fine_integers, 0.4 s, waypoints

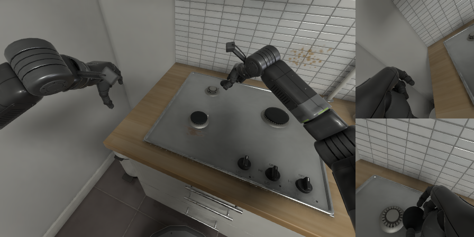R 671 -207 251, 16 37 -91, 91 -41 0, 30, tips 16 16 109, 16 78 109, 6 45 63, -11 43 56, -22 42 51. L 479 192 352, 24 -3 -97, -96 13 -24, 52, tips 15 -1 125, 15 -93 125, 6 -43 74, -10 -40 66, -22 -39 60. Base. Head 0 45. Camera 97 0 655, 67 0 -74, 0 -100 0
67082,-20672,25053,-24083,-15571,-5098,3012,1632,1601,10862,1572,7760,10898,623,4467,6322,-1052,4302,5612,-2212,4191,5101,47941,19190,35247,-19488,22362,-2715,5181,1510,-115,12469,1512,-9252,12539,616,-4338,7403,-975,-4017,6570,-2155,-3923,5961,0,0,0,25,7851

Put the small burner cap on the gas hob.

68611,-18081,23730,-24085,-15571,-5097,1472,1632,2168,10728,1674,7161,10693,621,4448,6351,-1070,4317,5583,-2170,4194,5101,47930,19156,35250,-19484,22361,-2709,5184,1495,-118,12471,1520,-9202,12584,616,-4354,7390,-982,-4016,6563,-2134,-3926,5973,-8,-1,0,28,7850
